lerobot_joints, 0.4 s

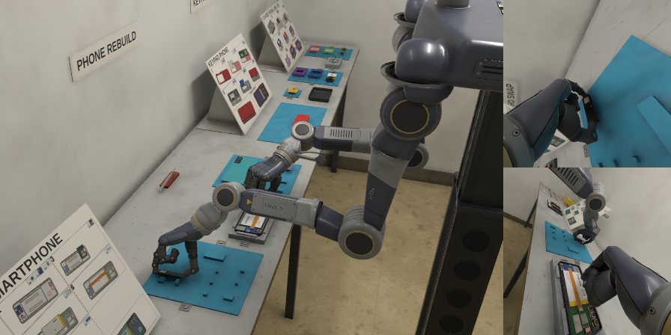R joints -12 -3 6 91 60 -59 -75, 421 -7 65, 21 39 -90, 42 79 44, 0, tips 21 44 80, 18 48 125, 6 44 75, -10 40 66, -22 38 60. L joints -1 13 -1 77 -28 -54 6, 548 276 21, 1 42 -91, -100 -4 -3, 39, tips 15 -13 112, 15 -91 125, 6 -44 69, -10 -41 61, -22 -40 55. Torso joints 689. Base. Camera 120 1131 849, 24 -84 -49, -96 -28 2
{"right_j1.pos": -11.8, "right_j2.pos": -3.4, "right_j3.pos": 5.9, "right_j4.pos": 91.5, "right_j5.pos": 60.1, "right_j6.pos": -59.1, "right_j7.pos": -75.4, "right_grip.pos": 0, "right_thumb_x.pos": 21.3, "right_thumb_y.pos": 43.9, "right_thumb_z.pos": 80.3, "right_index_x.pos": 17.7, "right_index_y.pos": 47.6, "right_index_z.pos": 124.5, "right_middle_x.pos": 6.1, "right_middle_y.pos": 43.5, "right_middle_z.pos": 74.6, "right_ring_x.pos": -9.9, "right_ring_y.pos": 39.8, "right_ring_z.pos": 66.2, "right_little_x.pos": -22.4, "right_little_y.pos": 38.3, "right_little_z.pos": 60.2, "left_j1.pos": -1.3, "left_j2.pos": 13.5, "left_j3.pos": -0.8, "left_j4.pos": 76.5, "left_j5.pos": -28.2, "left_j6.pos": -53.6, "left_j7.pos": 5.8, "left_grip.pos": 41, "left_thumb_x.pos": 15.2, "left_thumb_y.pos": -13.3, "left_thumb_z.pos": 112.4, "left_index_x.pos": 15.1, "left_index_y.pos": -90.7, "left_index_z.pos": 125.0, "left_middle_x.pos": 6.2, "left_middle_y.pos": -43.8, "left_middle_z.pos": 68.7, "left_ring_x.pos": -10.3, "left_ring_y.pos": -41.0, "left_ring_z.pos": 60.7, "left_little_x.pos": -21.7, "left_little_y.pos": -40.2, "left_little_z.pos": 55.3, "t1.pos": 689.3, "forward.pos": 0.0, "left.pos": 0.0, "turn_left.pos": 0.0}

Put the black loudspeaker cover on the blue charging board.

{"right_j1.pos": -11.8, "right_j2.pos": -3.5, "right_j3.pos": 5.9, "right_j4.pos": 91.5, "right_j5.pos": 60.1, "right_j6.pos": -59.1, "right_j7.pos": -75.4, "right_grip.pos": 0, "right_thumb_x.pos": 21.3, "right_thumb_y.pos": 44.0, "right_thumb_z.pos": 80.3, "right_index_x.pos": 17.6, "right_index_y.pos": 47.9, "right_index_z.pos": 124.8, "right_middle_x.pos": 6.1, "right_middle_y.pos": 43.9, "right_middle_z.pos": 73.9, "right_ring_x.pos": -10.0, "right_ring_y.pos": 39.9, "right_ring_z.pos": 66.7, "right_little_x.pos": -22.4, "right_little_y.pos": 38.3, "right_little_z.pos": 60.1, "left_j1.pos": -1.3, "left_j2.pos": 13.0, "left_j3.pos": -0.5, "left_j4.pos": 78.4, "left_j5.pos": -23.3, "left_j6.pos": -54.4, "left_j7.pos": 4.2, "left_grip.pos": 25, "left_thumb_x.pos": 14.8, "left_thumb_y.pos": -15.1, "left_thumb_z.pos": 111.6, "left_index_x.pos": 15.2, "left_index_y.pos": -85.8, "left_index_z.pos": 125.3, "left_middle_x.pos": 6.2, "left_middle_y.pos": -43.8, "left_middle_z.pos": 68.6, "left_ring_x.pos": -10.5, "left_ring_y.pos": -41.1, "left_ring_z.pos": 60.3, "left_little_x.pos": -21.4, "left_little_y.pos": -40.2, "left_little_z.pos": 55.3, "t1.pos": 689.3, "forward.pos": -0.1, "left.pos": 0.1, "turn_left.pos": 0.0}
